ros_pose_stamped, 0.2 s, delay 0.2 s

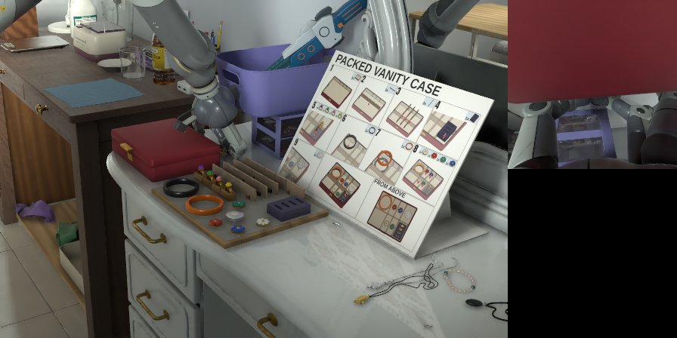R 718 387 8, 40 14 -90, -9 99 11, 0, tips 0 -13 158, 30 113 166, 0 8 161, -30 107 170. Camera 101 -1038 613, 39 83 -39, 91 -42 2
pose: {position: {x: 0.7180, y: 0.3872, z: 0.0078}, orientation: {x: -0.031, y: 0.975, z: 0.064, w: 0.209}}
gripper: {position: 0.0000}
thumb: {thumb_x: 0.0000, thumb_y: -0.0131, thumb_z: 0.1584}
index: {index_x: 0.0303, index_y: 0.1128, index_z: 0.1660}
middle: {middle_x: 0.0000, middle_y: 0.0076, middle_z: 0.1611}
ring: {ring_x: -0.0303, ring_y: 0.1070, ring_z: 0.1699}

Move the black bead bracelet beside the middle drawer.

pose: {position: {x: 0.7127, y: 0.3852, z: 0.0152}, orientation: {x: -0.031, y: 0.975, z: 0.059, w: 0.210}}
gripper: {position: 0.0005}
thumb: {thumb_x: 0.0000, thumb_y: -0.0092, thumb_z: 0.1565}
index: {index_x: 0.0303, index_y: 0.1032, index_z: 0.1721}
middle: {middle_x: 0.0000, middle_y: 0.0008, middle_z: 0.1573}
ring: {ring_x: -0.0303, ring_y: 0.0999, ring_z: 0.1734}
